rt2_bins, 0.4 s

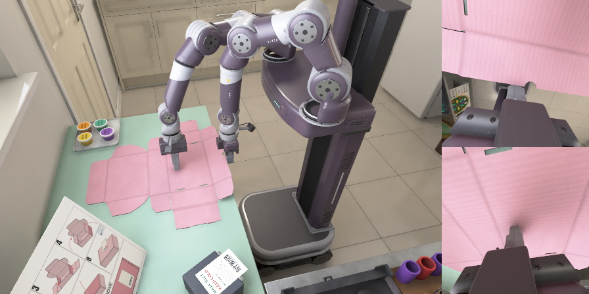R 507 18 17, 2 17 -99, -100 -2 -2, 0. L 303 32 15, 0 0 -100, 1 -100 0, 0. Base. Camera 475 818 833, -13 -72 -68, -98 20 -3

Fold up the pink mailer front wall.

0 128 128 128 128 128 128 255 142 128 152 128 127 128 255 128 128 128
